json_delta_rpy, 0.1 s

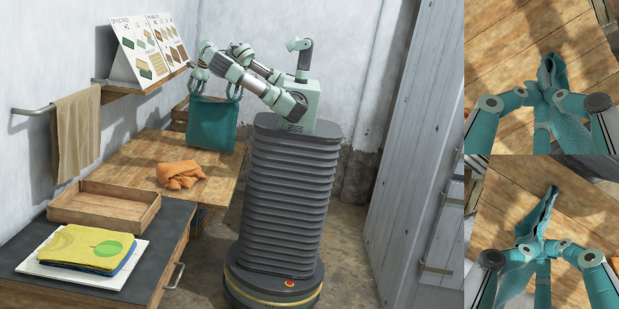R 336 -16 1104, 13 -16 -98, 2 99 -16, 6, tips 0 -9 147, 10 6 147, -9 8 146. L 531 -16 1103, 21 -17 -96, -3 -99 16, 0, tips 0 11 145, 6 -5 143, -3 -1 141. Base. Camera 107 2066 1593, 9 -93 -35, -98 -14 11

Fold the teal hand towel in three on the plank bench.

{"right": {"position": {"x": -1.1, "y": -10.4, "z": 19.1}, "rotation": {"roll": -0.9, "pitch": -0.6, "yaw": -0.2}, "grip": 0.21}, "left": {"position": {"x": -1.1, "y": -10.6, "z": 18.7}, "rotation": {"roll": -0.9, "pitch": -1.1, "yaw": 0.0}, "grip": 0.11}}
